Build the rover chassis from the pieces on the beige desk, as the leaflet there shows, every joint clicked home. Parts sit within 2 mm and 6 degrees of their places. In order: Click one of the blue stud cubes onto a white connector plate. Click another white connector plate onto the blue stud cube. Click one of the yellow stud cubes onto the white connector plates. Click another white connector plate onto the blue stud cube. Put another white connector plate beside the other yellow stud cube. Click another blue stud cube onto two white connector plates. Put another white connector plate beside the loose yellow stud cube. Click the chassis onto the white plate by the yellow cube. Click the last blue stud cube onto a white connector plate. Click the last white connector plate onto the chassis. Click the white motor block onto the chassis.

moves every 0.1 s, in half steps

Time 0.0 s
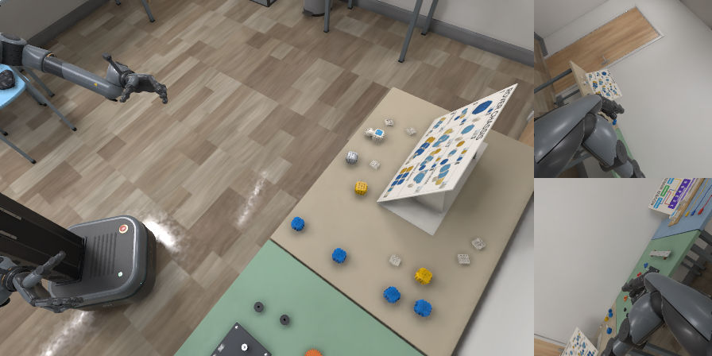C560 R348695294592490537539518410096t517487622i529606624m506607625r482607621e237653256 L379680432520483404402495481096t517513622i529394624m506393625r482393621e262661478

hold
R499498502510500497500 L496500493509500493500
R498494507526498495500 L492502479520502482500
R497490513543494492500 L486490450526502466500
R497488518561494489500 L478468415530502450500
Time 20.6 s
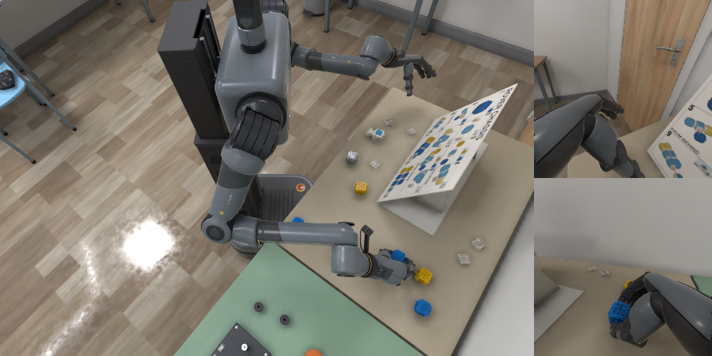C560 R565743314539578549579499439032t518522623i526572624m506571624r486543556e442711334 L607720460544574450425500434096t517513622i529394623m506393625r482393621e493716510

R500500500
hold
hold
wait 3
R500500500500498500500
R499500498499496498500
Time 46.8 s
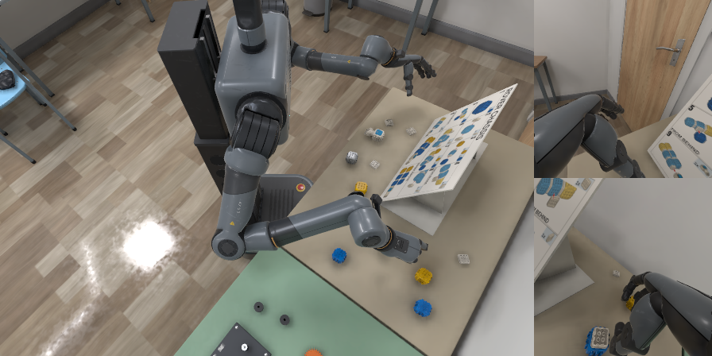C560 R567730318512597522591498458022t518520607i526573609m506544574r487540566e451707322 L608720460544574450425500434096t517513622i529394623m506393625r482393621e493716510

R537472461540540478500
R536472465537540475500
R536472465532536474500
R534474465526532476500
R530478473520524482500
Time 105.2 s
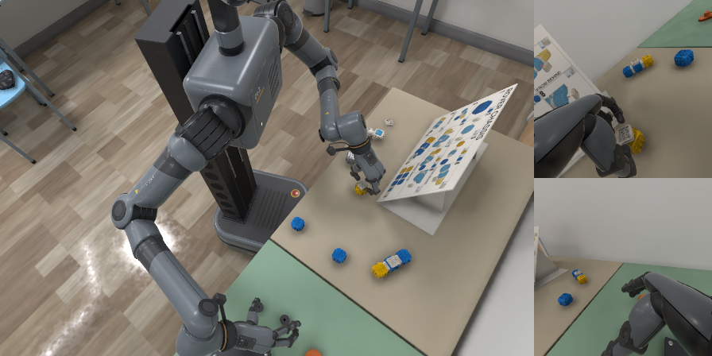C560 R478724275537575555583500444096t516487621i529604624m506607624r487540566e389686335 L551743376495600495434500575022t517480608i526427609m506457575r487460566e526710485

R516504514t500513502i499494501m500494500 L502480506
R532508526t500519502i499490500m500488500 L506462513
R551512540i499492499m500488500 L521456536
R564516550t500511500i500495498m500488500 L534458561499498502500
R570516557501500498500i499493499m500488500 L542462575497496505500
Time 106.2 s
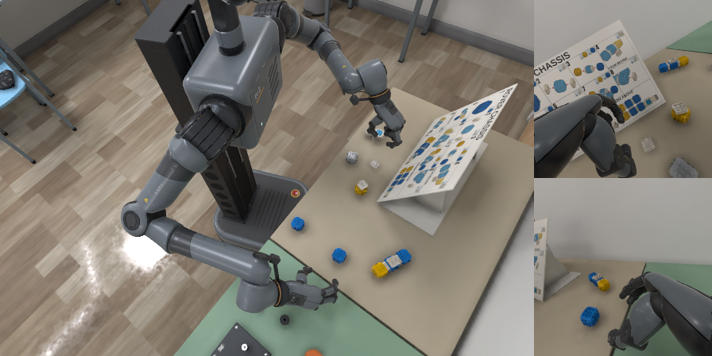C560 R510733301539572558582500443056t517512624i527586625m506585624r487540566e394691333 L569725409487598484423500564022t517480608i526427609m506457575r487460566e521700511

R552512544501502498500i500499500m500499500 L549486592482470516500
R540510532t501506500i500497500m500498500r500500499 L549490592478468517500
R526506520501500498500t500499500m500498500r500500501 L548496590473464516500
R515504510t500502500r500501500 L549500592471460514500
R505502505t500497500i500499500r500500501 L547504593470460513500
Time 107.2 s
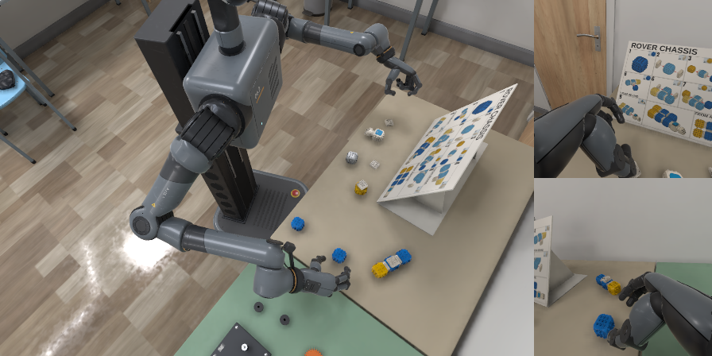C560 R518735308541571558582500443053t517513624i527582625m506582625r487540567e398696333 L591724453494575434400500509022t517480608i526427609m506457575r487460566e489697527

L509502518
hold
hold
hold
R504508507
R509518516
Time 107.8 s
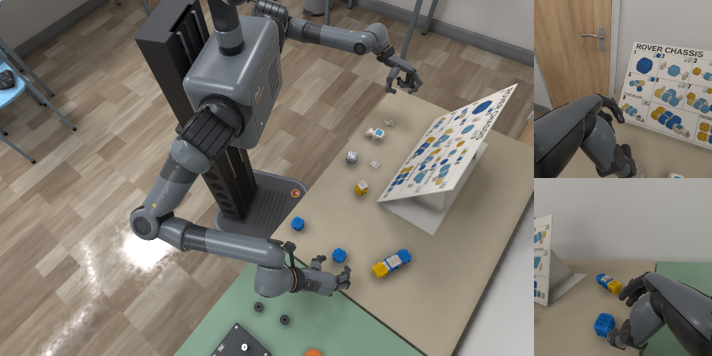C560 R519736308541571558582500443053t517512624i527582625m506582625r487540567e398696333 L592724454495574433400500507022t517480608i526427609m506457575r487460566e488697527

R513528523
R518532528
R520534528
R517532524
R514524519
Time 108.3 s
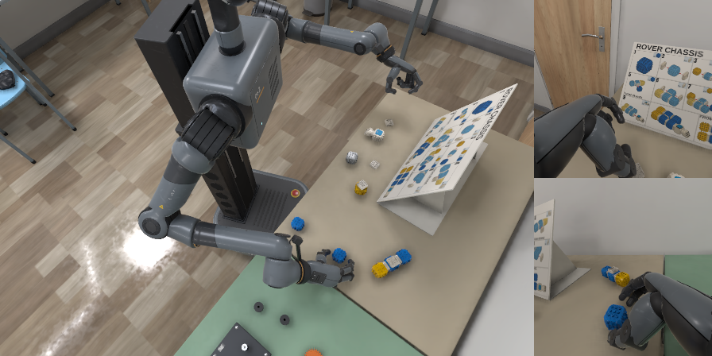C560 R524745316541571558582500443053t517512624i527582625m506582625r487540567e401701335 L592724454495574433400500507022t517480608i526427609m506457575r487460566e488697527

R508514514
R504508507
hold
hold
Rt500502500i500497500m500497500
Rt500505500i500495500m500495500
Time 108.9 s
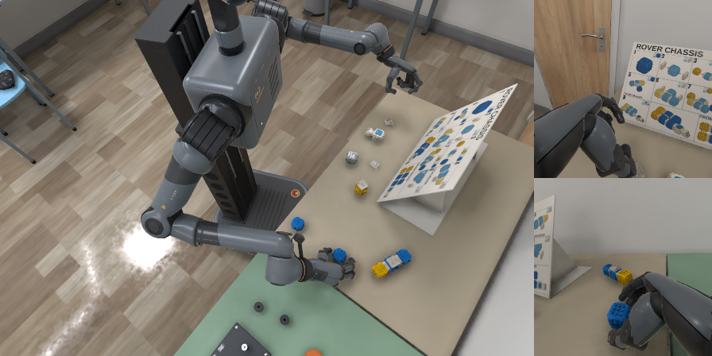C560 R524747317541571558582500443050t517513624i527580625m506580625r487540567e402702336 L592724454495574433400500507022t517480608i526427609m506457575r487460566e488697527

Ri500495500m500495500
Rt500504500i500495500m500495500
Rt500504500i500495500m500495500
Rt500504500i500495500m500495500
Rt500504500i500495500m500495500
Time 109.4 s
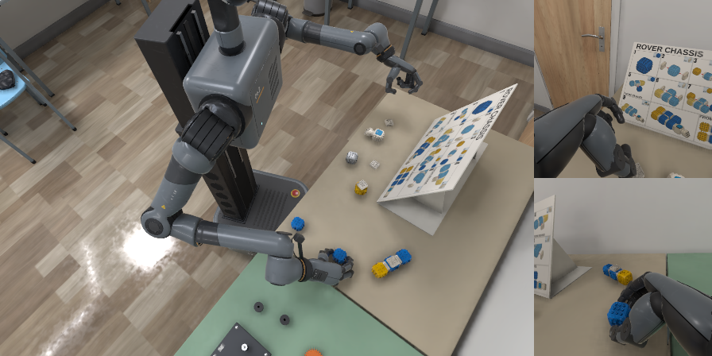C560 R524747317541571558582500443037t517519624i526573625m506572625r487540567e402702336 L592724454495574433400500507022t517480608i526427609m506457575r487460566e488697527

Rt500499500i500495500m500499500
Rt500507499i500497499m500497499r500500499
Rt501521495i499492498m500492497r500500497
Rt503533490i499487496m500487495
Rt504534489i499484496m500485494r500500497
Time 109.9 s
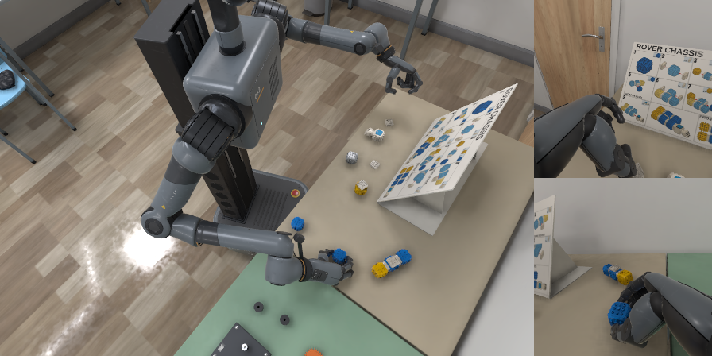C560 R524747317541571558582500443033t516522623i526571624m506571624r487540564e402702336 L592724454495574433400500507022t517480608i526427609m506457575r487460566e488697527

Ri499483495m500483494r500500497
Rt504533489r500500497
Rr500500497
Rr500500497
hold
R500496500r500501498
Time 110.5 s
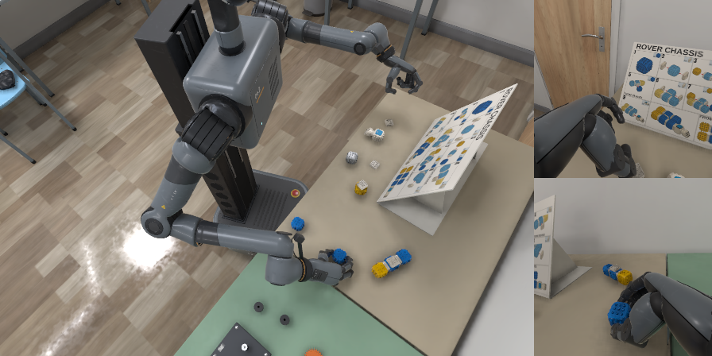C560 R524747317541571558582500443033t516522623i526571624m506571624r487540559e402702336 L592724454495574433400500507022t517480608i526427609m506457575r487460566e488697527

R502478499501502502500
R509458495501504502500
R534454482500514500500r500501499
R562458468500526500500
R580466461500538500500
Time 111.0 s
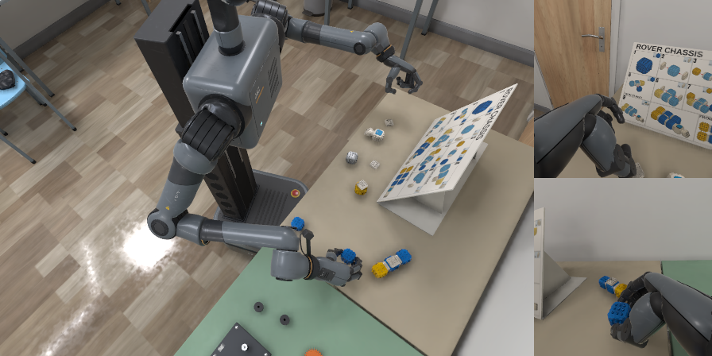C560 R532737313546571554575501434033t516522623i526571624m506571624r487542557e407706337 L592724454495574433400500507022t517480608i526427609m506457575r487460566e489697527

R586470459498546501500r500501499
R585472461498546501500
R577474464499540498500
R564484469499530498500
R548494478500518500500
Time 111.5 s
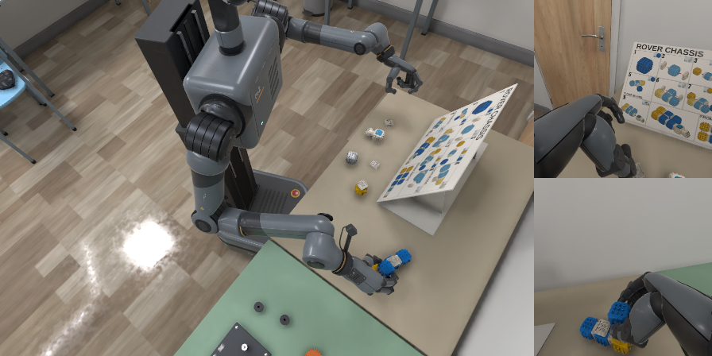C560 R553731302562571533547501412033t516522623i526571624m506571624r486543557e433721345 L592725454495574433400500507022t517480608i526427609m506457575r487460566e488697527

R526504489498508501500
R509512495
R500510500
hold
hold
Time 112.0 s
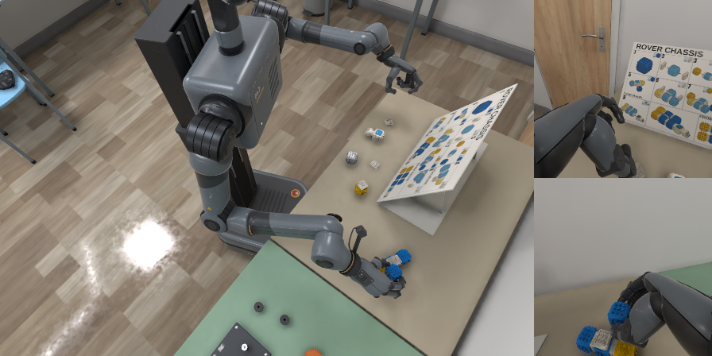C560 R557732301563571531543500410033t516522623i526571624m506571624r486543557e437722346 L592724454495574433400500507022t517480608i526427609m506457575r487460566e488697527

hold
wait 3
R504500507
R507498517t505533489
R509498524
R513500530502500499500
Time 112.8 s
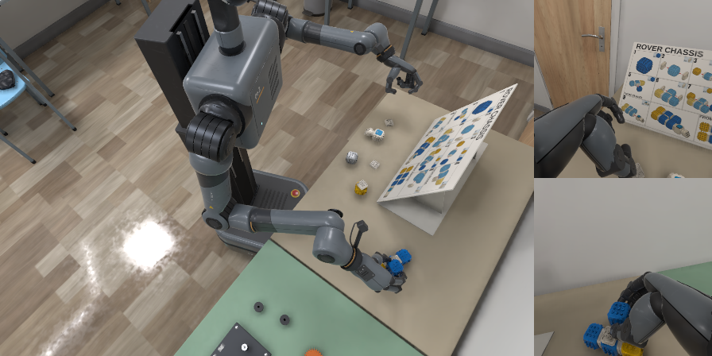C560 R558732305563571531543500410033t517522623i526571624m506571624r486543557e438722348 L592724454495574433400500507022t517480608i526427609m506457575r487460566e489697527

R513502532
R511504530
R508508521500498500500
R505512511
R501512504
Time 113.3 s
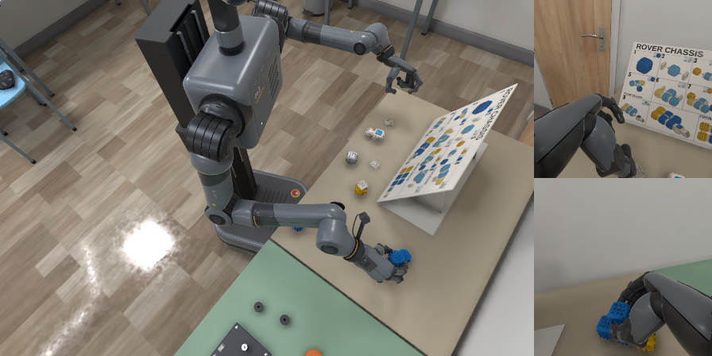C560 R561734310563571532544501410033t517522623i526571624m506571624r486543557e439723352 L592724454495574433400500507022t517480608i526427609m506457575r487460566e488697527

hold
R500502500
hold
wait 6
R498500501498498501500
hold
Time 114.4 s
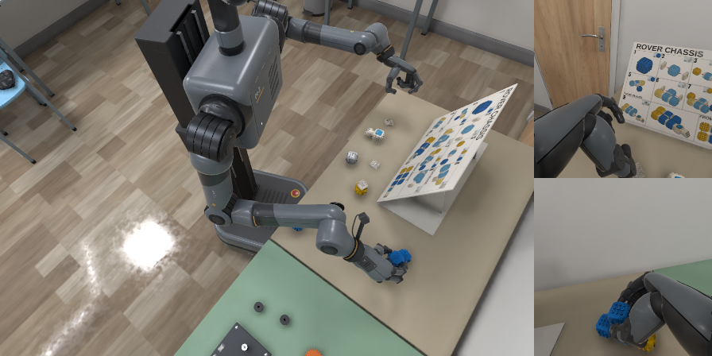C560 R560735310563571532545500411033t517522623i526571624m506571624r486543557e439723352 L592724454495574433400500507022t517480608i526427609m506457575r487460566e488697527

R498502501
R500504500
R500506500
R500506500
R500506500
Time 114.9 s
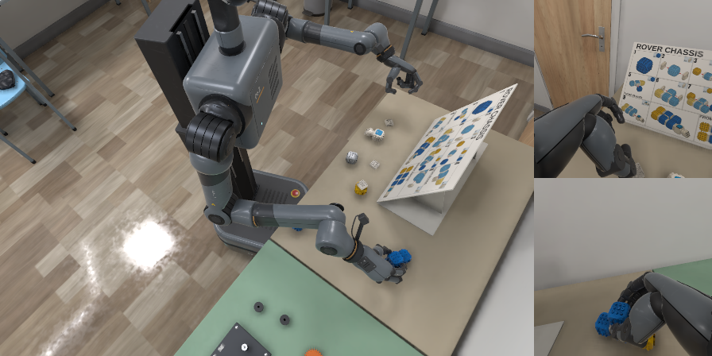C560 R560736310563571532545500411033t517522623i526571624m506571624r486543557e438723352 L592724454495574433400500507022t517480608i526427609m506457575r487460566e488697527

R500506500
R500506500
R500508500
R500512500
R500514500
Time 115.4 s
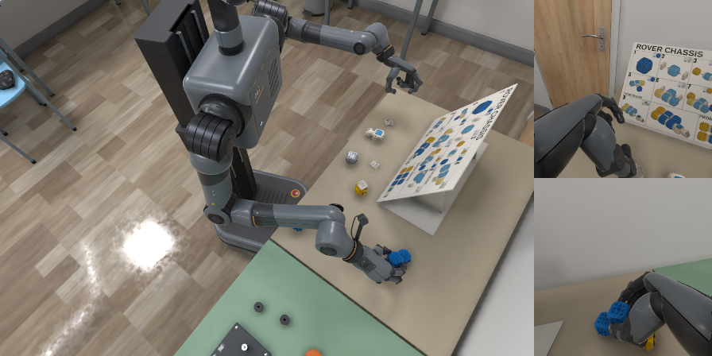C560 R560737310563571532545500411032t518522623i526571624m506570624r486543557e438723352 L592724454495574433400500507022t517480608i526427609m506457575r487460566e488697527

R500514500
R500514500
R500516500
R500520500501500502500
R500522500
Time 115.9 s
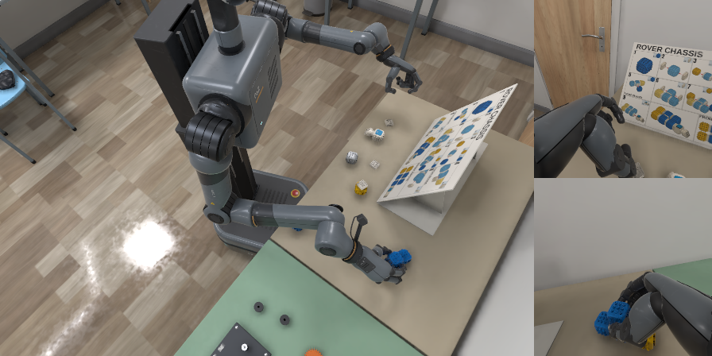C560 R560737310564570531545499411032t519522624i526571624m506570624r486543557e438723353 L592724454495574433400500507022t517480608i526427609m506457575r487460566e488697527

R501502498500500500500
R502502499501500502500t501533489
hold
hold
hold
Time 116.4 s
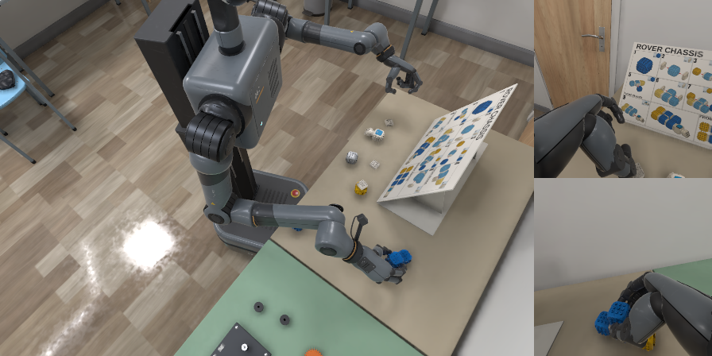C560 R561737310564570531545499411032t518522623i526571624m506570624r486543557e438723353 L592724454495574433400500507022t517480608i526427609m506457575r487460566e488697527

hold
hold
R498482501501500502500
R500458500499496504500
R503432497494478510500
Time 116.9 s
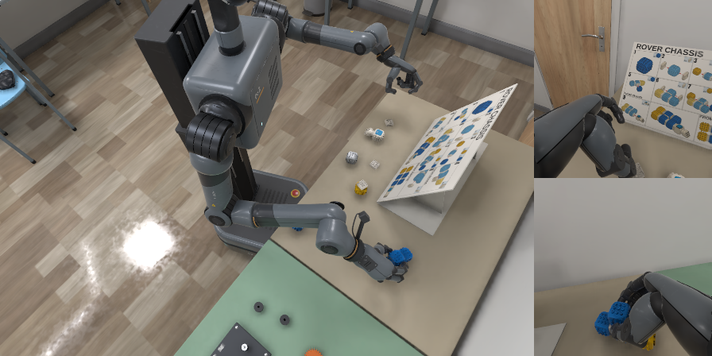C560 R561731311561572533548500412032t517522623i526571624m506570624r486543557e439723351 L592725454495574433400500507022t517480608i526427609m506457575r487460566e489697527

R505418496490460517500
R505416503487448520500
R504426515483444521500
R502442531480442518500
R501456548480442516500
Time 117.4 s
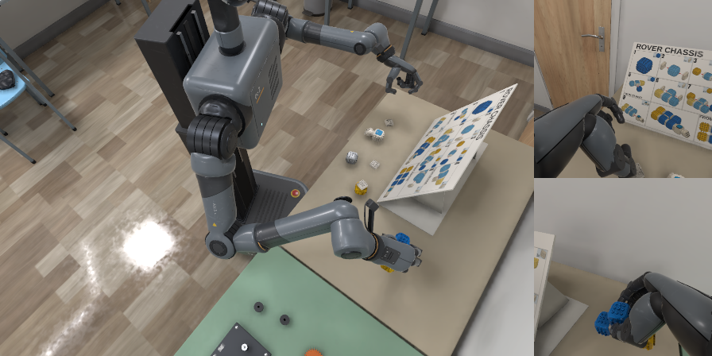C560 R561713316528586542584500446032t517522623i526571624m506571624r486543557e445712324 L592724454495574433400500507022t517480608i526427609m506457575r487460566e488697527

R499472554477444515500
R499480554476444511500
R499486554476444509500
R497490557473442508500
R497494557474442503500
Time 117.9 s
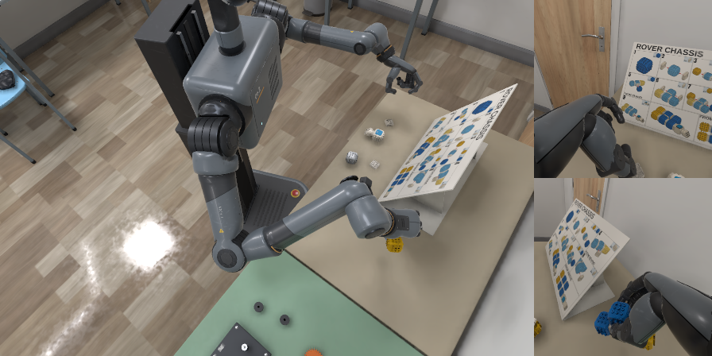C560 R559709331500596526600501496032t517522623i526571624m506571624r486543557e453703312 L592724454495574433400500507022t517480608i526427609m506457575r487460566e488697527

R496496553475444501500
R496496553474444497500
R494496554476444494500
R494498554474444491500
R494498552476446488500
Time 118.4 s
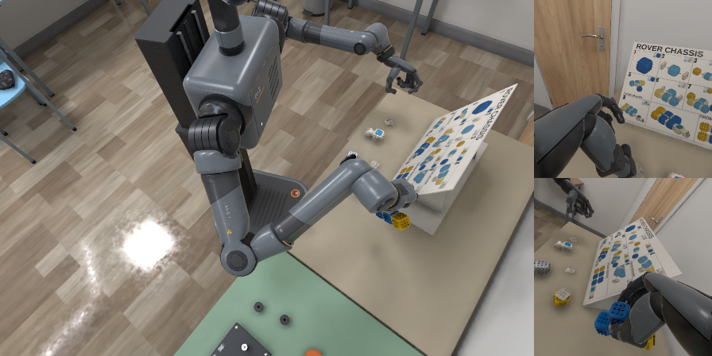C560 R557709344498600500588502548032t517522623i526571624m506571624r486543557e460697308 L592724454495574433400500507022t517480608i526427609m506457575r487460566e488697527

R492500552478446488500
R492500552479444485500
R491500550482444482500
R489500551484444480500
R489502551485444477500
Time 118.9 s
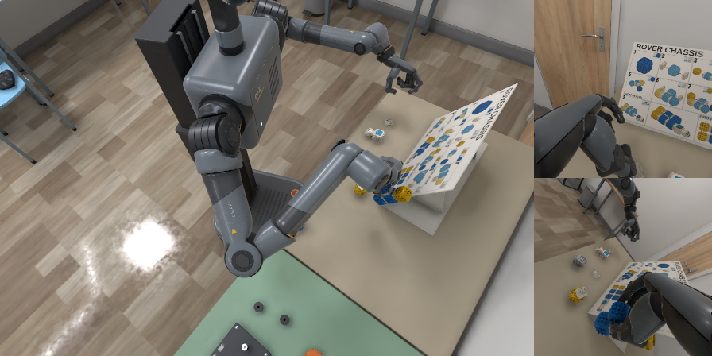C560 R556709358520597486552502586032t517522623i526571624m506571624r486543557e463695307 L592724454495574433400500507022t517480608i526427609m506457575r487460566e488697527

R490502553489444476500
R490502553491446476500
R489504551493444475500e498508507
R489510551497444474500
R490514553499444473500
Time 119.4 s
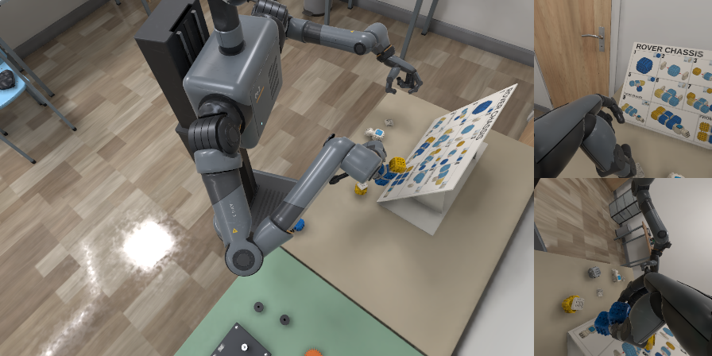C560 R554710373548588498501502600032t517522623i526571624m506571624r486543557e462696308 L592724454495574433400500507022t517480608i526427609m506457575r487460566e488697527

R490522553501444473500
R491534548505446474500
R494550531507448475500
R497560511508452477500
R499562502508462483500
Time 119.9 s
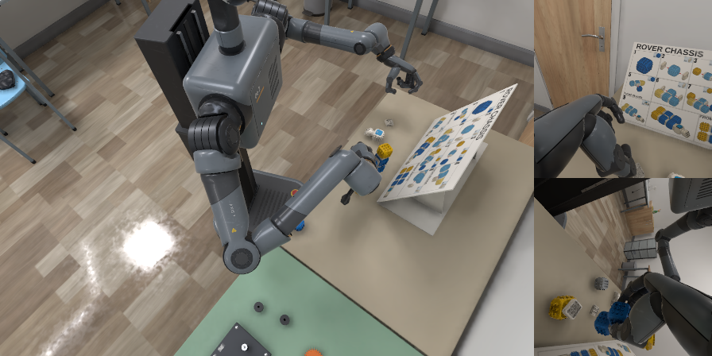C560 R552722382561574529455502589032t517522623i526571624m506571624r486543557e460699310 L592724454495574433400500507022t517480608i526427609m506457575r487460566e488697527

R499554498505474488500
R498538499502486493500
R498520499
R500508500
hold
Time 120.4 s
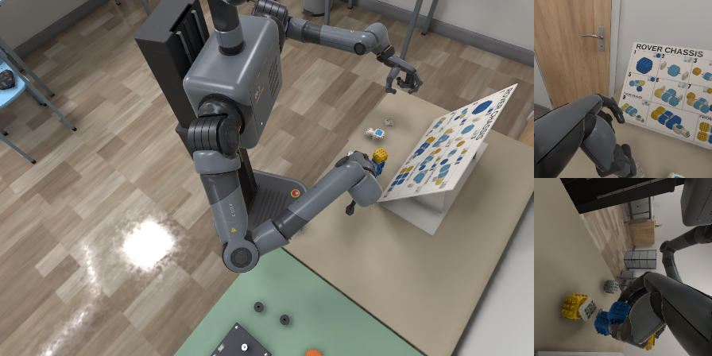C560 R552729383561571536447502585032t517522623i526571624m506571624r486543557e458701311 L592724454495574433400500507022t517480608i526427609m506457575r487460566e488697527

hold
hold
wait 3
R496500493
R492502486
R490502478502500499500
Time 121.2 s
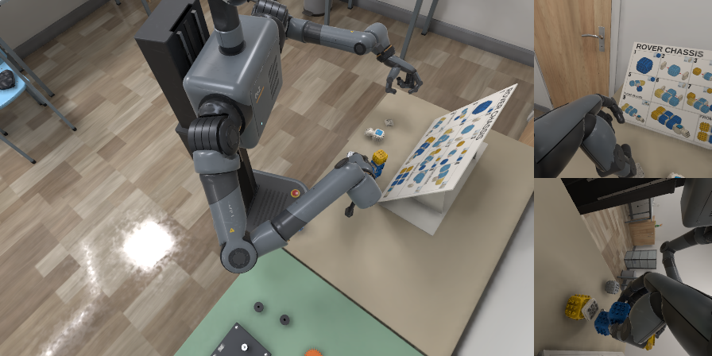C560 R551730381561571536448502585032t517522623i526571624m506571624r486543557e457701311 L592725454495574433400500507022t517480608i526427609m506457575r487460566e488697527

R486504473
R486508473502500499500
R489510476
R491514484501500498500
R495514491
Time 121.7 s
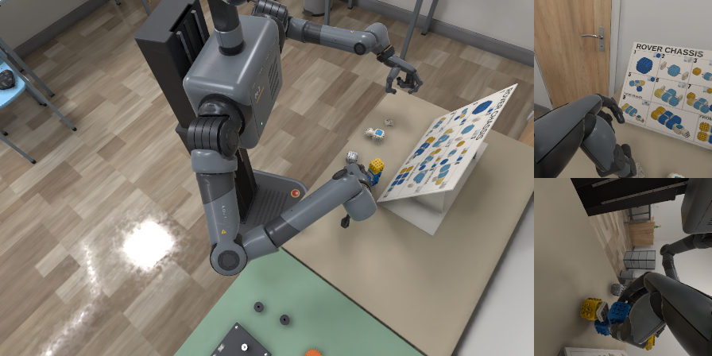C560 R548732375562569537448501585032t517522623i526571624m506571624r486543557e451700309 L592724454495574433400500507022t517480608i526427609m506457575r487460566e488697527

R499510496
R500506500
hold
hold
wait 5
R500500500502502499500
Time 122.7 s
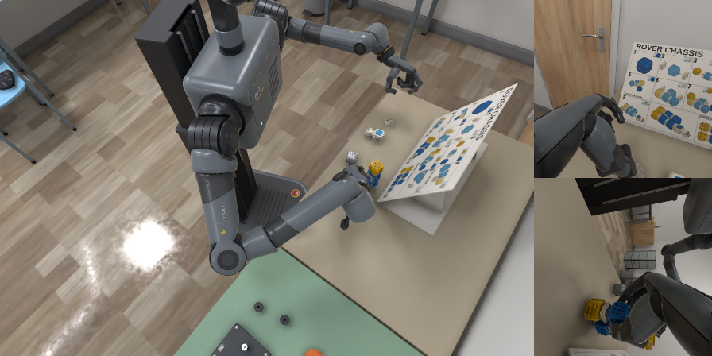C560 R548733374562569537448501585032t517522623i526571624m506571624r486543557e451700310 L592724454495574433400500507022t517480608i526427609m506457575r487460566e488697527

hold
R500502500
R500506500
R500508500
R500506500
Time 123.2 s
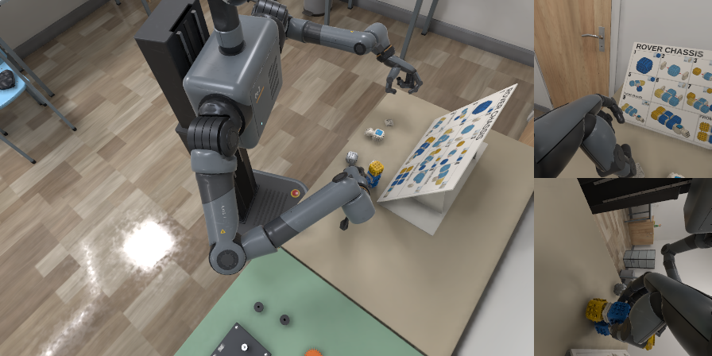C560 R548735374562569537448501586032t517522623i526571624m506571624r486543557e450700310 L592724454495574433400500507022t517480608i526427609m506457575r487460566e488697527

R500506500
R499506498
R499508498501500502500
R499512498
R500512500
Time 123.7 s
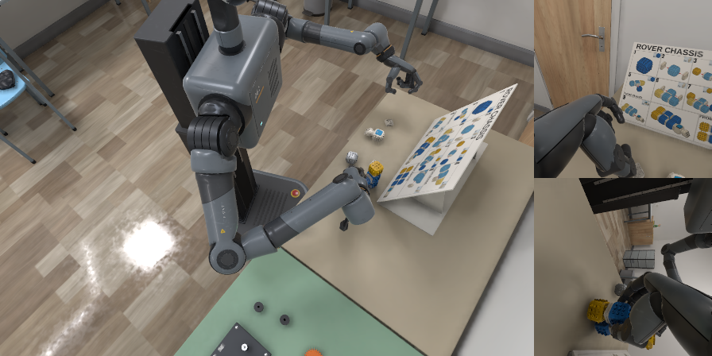C560 R548736374562569537448500586032t516522623i526571624m506571624r486543557e450701310 L592724454495574433400500507022t517480608i526427609m506457575r487460566e488697527

R500512500
R499514498
R499516498
R502500499500500500500
hold
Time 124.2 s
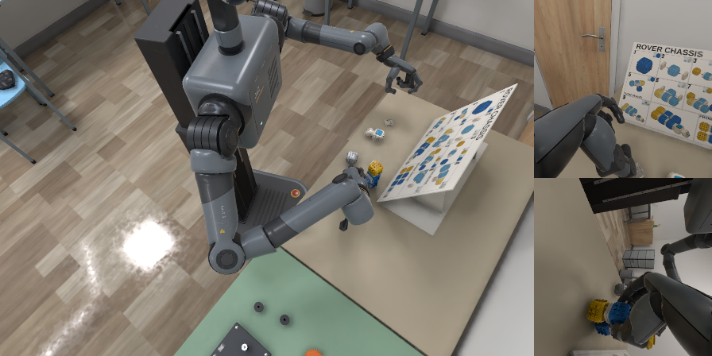C560 R548735374562569538448500586032t516522623i526570624m506571624r486543557e450701310 L592725454495574433400500507022t517480608i526427609m506457575r487460566e488697527

R502502499
hold
hold
hold
R500480500499500502500
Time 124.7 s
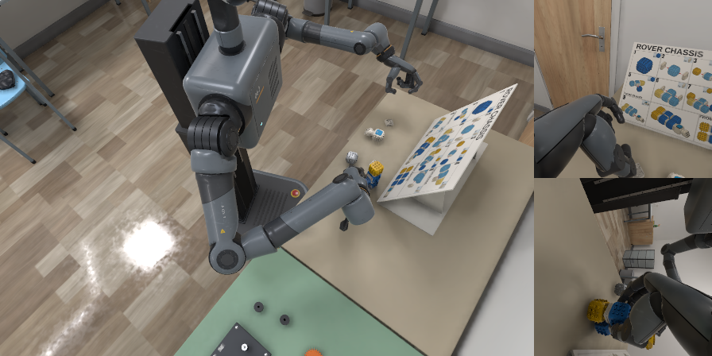C560 R548735374562569537448500586032t516522623i526570624m506571624r486543557e450701310 L592724454495574433400500507022t517480608i526427609m506457575r487460566e488697527

R498456501497504505500
R499442498493522512500t505534489i499484496
R498442494490540522500
R496456480489550528500
R495474466491554534500
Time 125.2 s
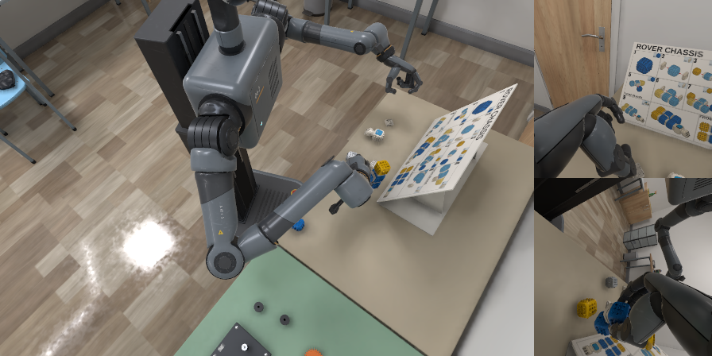C560 R548723370555582513477501597033t517522623i526571624m506571624r486543557e451696306 L592724454495574433400500507022t517480608i526427609m506457575r487460566e488697527

R495486460495556535500
R497492461499556534500
R496494464503554532500
R496494464505554534500
R498496463508554535500
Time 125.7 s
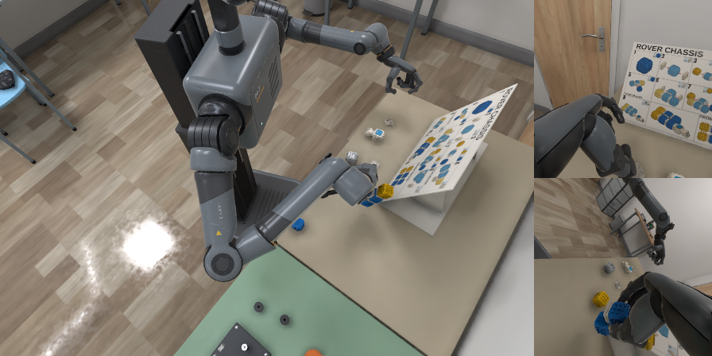C560 R546721359526596492529501596033t517522623i526571624m506571624r486543557e450693304 L592724454495574433400500507022t517480608i526427609m506457575r487460566e488697527

R500498463511554532500
R497498461515554531500
R495500462519556530500e489508505
R497498461522556525500e484510509
R497500459524554525500
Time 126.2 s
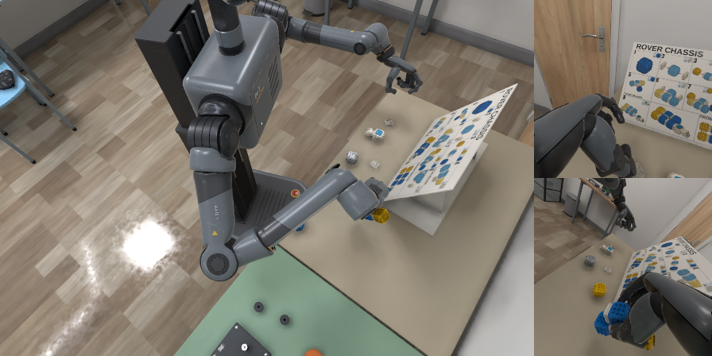C560 R544721350498600501569501572033t517522623i526571624m506571624r486543557e448694305 L592724454495574433400500507022t517480608i526427609m506457575r487460566e488697527

R495500460527554521500
R494502458528554519500
R492502457529554515500
R492504457530554512500
R489506455534554509500
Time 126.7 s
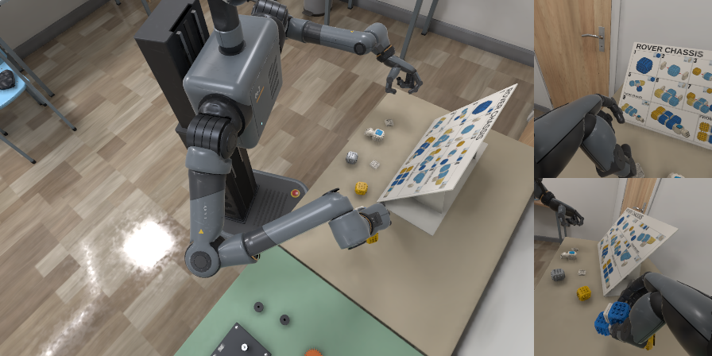C560 R543721339489594533596501529033t517522623i526571624m506571624r486543557e438696308 L592724454495574433400500507022t517480608i526427609m506457575r487460566e488697527

R489508453533554505500
R486512452534554501500
R486520452533554499500
R488536466530550496500
R491548484526542495500e458538566
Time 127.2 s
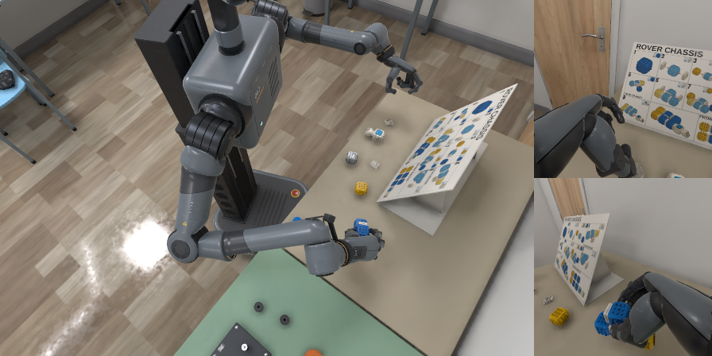C560 R540727328515577563597501475033t517522623i526571624m506571624r486543557e423703319 L592724454495574433400500507022t517480608i526427609m506457575r487460566e488697527

R495548497515526496500
R501538502
R501522502
hold
hold
hold
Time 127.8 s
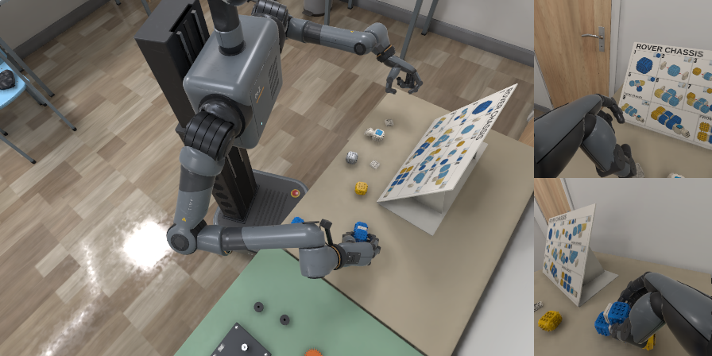C560 R540734328521573565595501468033t517522623i526571624m506571624r486543557e420707326 L592724454495574433400500507022t517480608i526427609m506457575r487460566e488697527

R500502500
R499504498501500498500
R499506498505500495500
R500506500
R500506500503500497500
